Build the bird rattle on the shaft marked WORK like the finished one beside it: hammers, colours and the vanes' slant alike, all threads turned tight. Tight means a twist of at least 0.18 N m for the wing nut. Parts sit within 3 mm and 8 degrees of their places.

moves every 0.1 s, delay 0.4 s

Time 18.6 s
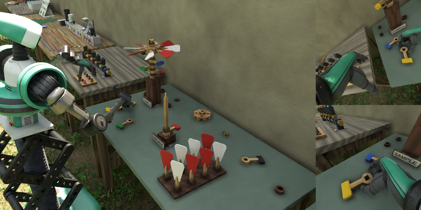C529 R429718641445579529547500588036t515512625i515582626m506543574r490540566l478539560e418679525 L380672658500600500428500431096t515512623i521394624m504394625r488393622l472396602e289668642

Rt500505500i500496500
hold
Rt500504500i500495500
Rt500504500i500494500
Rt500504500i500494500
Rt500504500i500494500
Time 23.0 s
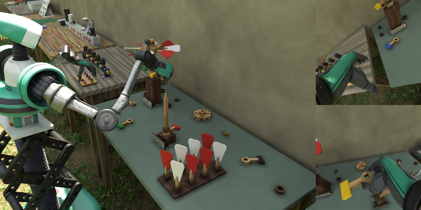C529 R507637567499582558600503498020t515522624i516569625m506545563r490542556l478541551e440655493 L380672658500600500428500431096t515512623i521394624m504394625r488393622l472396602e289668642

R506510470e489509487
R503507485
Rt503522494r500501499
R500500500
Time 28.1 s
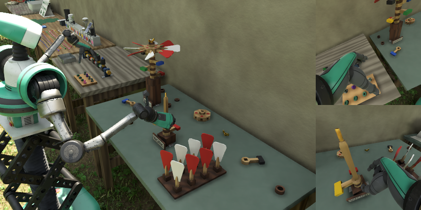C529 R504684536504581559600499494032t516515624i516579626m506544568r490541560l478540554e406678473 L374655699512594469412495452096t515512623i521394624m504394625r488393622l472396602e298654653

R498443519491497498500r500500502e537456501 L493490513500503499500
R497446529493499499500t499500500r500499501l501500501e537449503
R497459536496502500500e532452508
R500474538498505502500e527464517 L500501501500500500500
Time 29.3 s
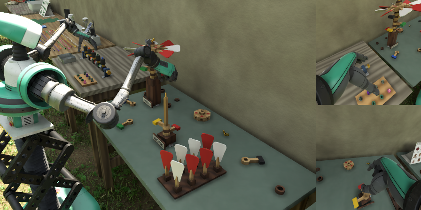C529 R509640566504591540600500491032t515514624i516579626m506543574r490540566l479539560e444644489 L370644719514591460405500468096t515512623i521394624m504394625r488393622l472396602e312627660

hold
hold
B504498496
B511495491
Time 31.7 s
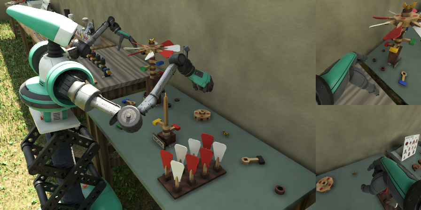C529 R549643543513591540595500469032t515514624i516579626m506543574r490540566l479539560e467645480 L441643718505590458401500488096t515512623i521394624m504394625r488393622l472396602e373627671

R500504500e501496493 L500504500e502506500
R501513501e502495486 L501513500e504517501
R501523500500500501500e502500484 L501523500499500501500e505529502
R501528500e502506486 L502527501e505535503
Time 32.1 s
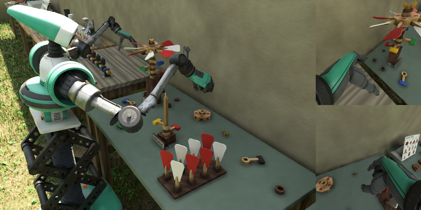C529 R550643543513591540595500469032t515514624i516579626m506543574r490540566l479539560e468645480 L442643717505591458401500488096t515512623i521394624m504394625r488393622l472396602e373627671

R501528500e502511489 L501528501e504538503
R500522500500500500500e503514493 L500523500e503535504
R499518500e503515495 L499519500e502533504
R499517499e503515495 L498518499e503532504
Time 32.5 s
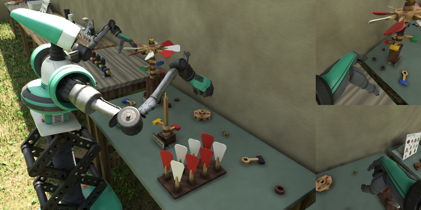C529 R550651543512591540595501469032t515514624i516579626m506543574r490540566l479539560e468644475 L442651718505590457401499488096t515512623i521394624m504394625r488393622l472396602e374634671

R499513500e503515496 L499514499e504530504
R499504499500500499500e503511497 L499504499501500499500e504520504
Re501504498
R498496499
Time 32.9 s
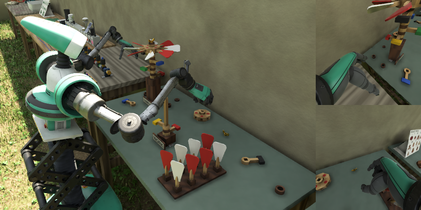C529 R550661543512591540595501468032t515514624i516579626m506543574r490540566l479539560e469650471 L442661718505590457401499488096t515512623i521394624m504394625r488393622l472396602e376650673

L498499499
hold
hold
Lm500502500
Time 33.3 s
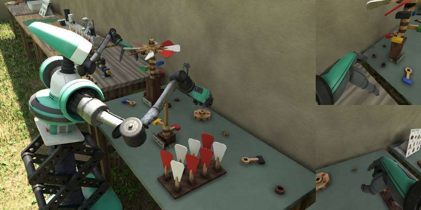C529 R550663543513591540595500468032t515514624i516579626m506543574r490540566l479539560e470654470 L442663718505591458401500487096t515512623i521394624m504394625r488393622l472396602e377659674

Li498500500m500519499r500511501l500502501
Li496500500m500544485r500542494l502524507
Li495500500m501556462r502564467l506554496
Lm502543456r503553447l507562468
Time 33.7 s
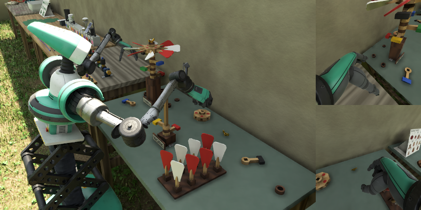C529 R550663543513591540595500468032t515514624i516579626m506543574r490540566l479539560e470654470 L441663718505591458401500488096t515512623i521394624m504394625r488393622l472396602e377659674

Li498500500m502519467r502525453l504540454
Lr501504475l502513464
Lm501501493l500500483
Li500501500m500500496r500500497l501500495
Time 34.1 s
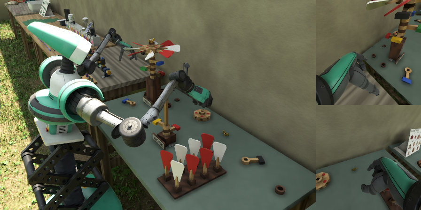C529 R550663543513591540595500468032t515514624i516579626m506543574r490540566l479539560e470654470 L441663717505591458401500488077t515512623i517395624m505446601r488448605l476435606e377659674

L506504503498499499500t500494501i499506501l501500496
L516511508496496497500t500489501i499511501
L527520505494492496500t500488501i500514501
L536529497492490496500t500487500i500514500
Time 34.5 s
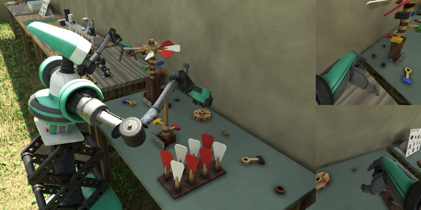C529 R550663543513591540595500468032t515514624i516579626m506543574r490540566l479539560e470654470 L441663718505591458401500488072t515512623i516395624m506456576r490460567l478461562e377659674

L541535489493489497500t500487500i500512500
L542536485494488497500t500494500i500506500
L542535483496486498500t500494500i500504500
L541535483497485500500t500490500i501509500m500500498r500499499
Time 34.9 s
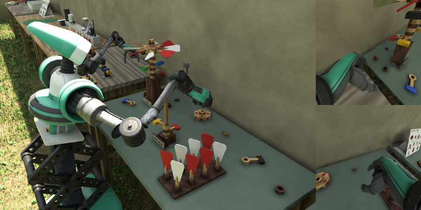C529 R550663543513591539595500468032t515514624i516579626m506543574r490540566l479539560e470654470 L450669719512587452402503480054t515501624i515408625m506456575r490460566l479461560e380658673

L542535484499485501500t500498500i500501500m500500499r500499500
L542536486500484502500t500494500i500506500
L542536490502484503500t500503500i500496500
L541535495504484503500i500497500
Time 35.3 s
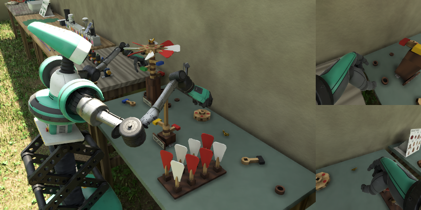C529 R550663543513591539595500468032t515514624i516579626m506543574r490540566l479539560e470654470 L468684712524582448408503462039t515491624i515417625m506456575r490460566l479461559e384669667

L536529501505486503500t500503500
L527522505504489503500
L515512505503493502500
L506504503
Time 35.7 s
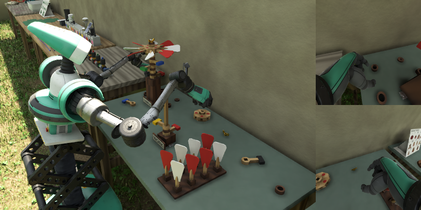C529 R550663543513591539595500468032t515514624i516579626m506543574r490540566l479539560e470654470 L486700707532584455419499442033t515487624i515421625m506456574r490459566l479461559e390677660

L500500502
hold
hold
hold
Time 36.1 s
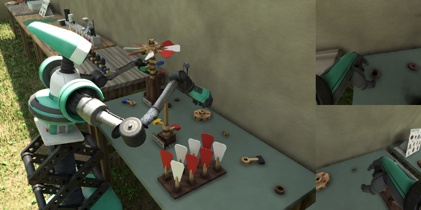C529 R550663543513591539595500468032t515514624i516579626m506543574r490540566l479539560e470654470 L497708708534586463427499431037t515489624i515418625m506456574r490459566l479461559e397674656

L507509494
L514518490
L513521491
L507518495
R500499500 L502511498
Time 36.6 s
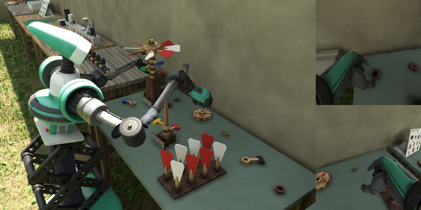C529 R550663543513591540595500468032t515514624i516579626m506543574r490540566l479539560e470654470 L497708708534587464428500431037t515489624i515418625m506456574r490459566l479461559e397674656

L500504499
L499500500
hold
hold
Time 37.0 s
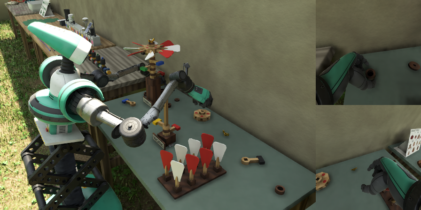C529 R550663543513591539595500468032t515514624i516579626m506543574r490540566l479539560e470654470 L501716705534587463427499431037t515489624i515418625m506456574r490459566l479461559e400673654

L500502500
L500504500
L500505500
L500505500
L500505500
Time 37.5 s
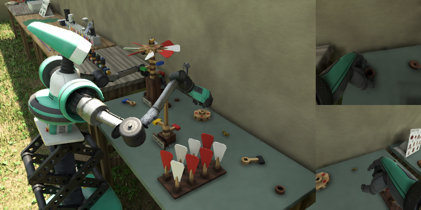C529 R550663543513591540595500468032t515514624i516579626m506543574r490540566l479539560e470654470 L501717705534587464428500431037t515489624i515418625m506456574r490459566l479461559e400673654

L500506500
L500505500
L500499500
hold
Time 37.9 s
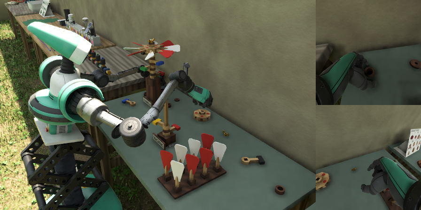C529 R550663543513591540595500468032t515514624i516579626m506543574r490540566l479539560e470654470 L501720705534587464428500431037t515489624i515418625m506456574r490459566l479461559e401673653

L500500500
hold
hold
hold
